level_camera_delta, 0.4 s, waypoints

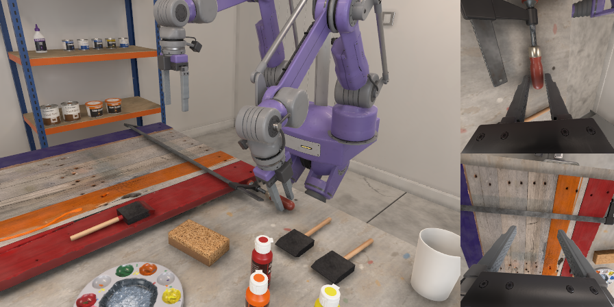R -150 242 910, 0 100 0, 66 0 -75, 80. L 137 411 672, 33 90 30, 67 -45 59, 28. Camera 434, 1 40 92, 100 -2 0

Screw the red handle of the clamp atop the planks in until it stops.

R500500500 L500500501501500499500
